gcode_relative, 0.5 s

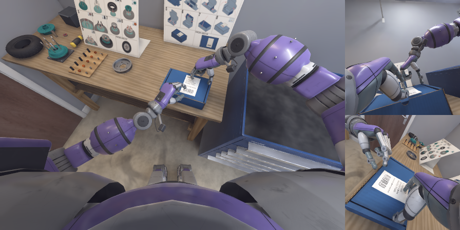R 472 -141 87, -4 -6 -100, 42 90 -7, 46, tips 15 6 124, 13 90 125, 6 44 74, -10 41 66. L 389 -48 107, 48 -71 -52, -59 18 -79, 14, tips 15 -27 124, 15 -67 125, 7 -44 74, -10 -40 66. Base. Head 0 66. Camera 79 0 537, 41 0 -91, 0 -100 0

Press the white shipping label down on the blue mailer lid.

T1 G91 G1 X-33.0 Y15.3 Z11.4 A0.0 B-0.1 C-0.5 S44.4
T1 M100 (index) 3.2 2.1 0.1
T2 G91 G1 X-7.2 Y82.4 Z33.7 A8.5 B6.7 C-11.6 S22.1
T2 M100 (thumb) -0.1 4.3 0.0
T2 M100 (index) -0.3 -4.7 0.0
M100 (base) 0.1 -0.1 0.0
